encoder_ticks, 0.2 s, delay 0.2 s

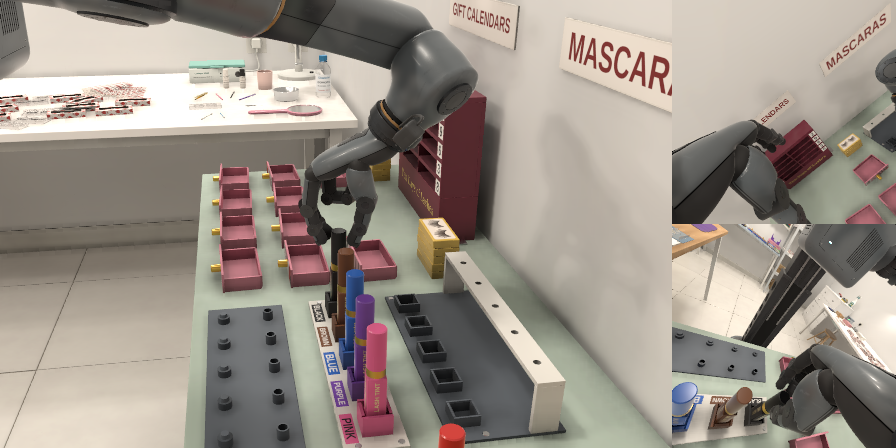R joints 77 48 -84 75 127 -89 -116, 537 -168 113, -1 1 -100, -88 47 1, 22, tips 16 27 124, 25 66 125, 6 66 124, -13 40 66. L joints 67 62 -42 127 63 -98 70, 544 113 391, 0 0 -100, -100 0 0, 96, tips 17 13 122, 29 -106 123, 6 -107 125, -18 -107 121. Torso joints 716. Base. Camera 442 -925 448, 11 91 -39, 99 -12 0
2922,2599,1088,2902,3494,1033,731,22,16,27,124,25,66,125,6,66,124,-13,40,66,2810,2753,1573,3490,2765,937,2846,96,17,13,122,29,-106,123,6,-107,125,-18,-107,121,716,0,0,2048

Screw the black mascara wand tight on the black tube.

2964,2498,1033,2909,3321,873,354,22,16,28,124,25,67,125,6,66,124,-13,40,66,2808,2753,1573,3491,2764,939,2847,96,17,13,122,29,-106,123,6,-107,125,-18,-107,121,717,0,0,2048
